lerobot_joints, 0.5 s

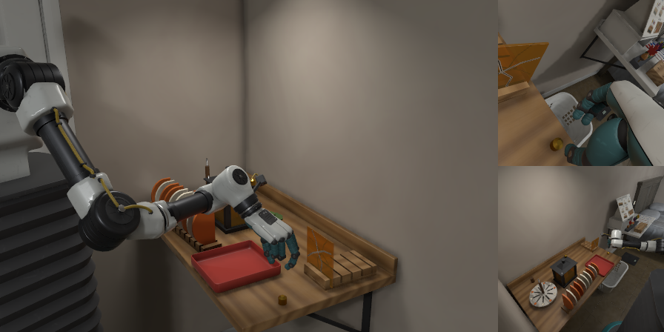R joints -6 42 94 0 -82 92, 361 -575 111, 8 -7 -99, 11 -99 8, 33, tips 15 23 124, 24 71 126, 6 71 125, -10 40 66, -22 40 59. Torso joints 450. Base. Camera -453 -1153 666, 73 61 -30, 64 -77 -1
{"j1.pos": -6.2, "j2.pos": 42.2, "j3.pos": 94.2, "j4.pos": 0.0, "j5.pos": -82.2, "j6.pos": 92.0, "grip.pos": 35, "thumb_x.pos": 15.0, "thumb_y.pos": 22.6, "thumb_z.pos": 124.3, "index_x.pos": 23.6, "index_y.pos": 70.6, "index_z.pos": 125.5, "middle_x.pos": 6.3, "middle_y.pos": 70.9, "middle_z.pos": 125.2, "ring_x.pos": -9.5, "ring_y.pos": 40.3, "ring_z.pos": 65.7, "little_x.pos": -21.7, "little_y.pos": 39.5, "little_z.pos": 59.3, "t1.pos": 449.7, "forward.pos": 0.0, "left.pos": 0.0, "turn_left.pos": 0.0}

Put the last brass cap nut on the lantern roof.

{"j1.pos": -0.6, "j2.pos": 37.3, "j3.pos": 80.4, "j4.pos": 0.0, "j5.pos": -76.7, "j6.pos": 85.7, "grip.pos": 35, "thumb_x.pos": 14.3, "thumb_y.pos": 22.3, "thumb_z.pos": 124.5, "index_x.pos": 23.6, "index_y.pos": 70.8, "index_z.pos": 125.5, "middle_x.pos": 6.3, "middle_y.pos": 70.7, "middle_z.pos": 125.1, "ring_x.pos": -9.5, "ring_y.pos": 40.6, "ring_z.pos": 65.5, "little_x.pos": -21.4, "little_y.pos": 39.8, "little_z.pos": 58.6, "t1.pos": 449.6, "forward.pos": -0.2, "left.pos": -0.1, "turn_left.pos": 0.0}
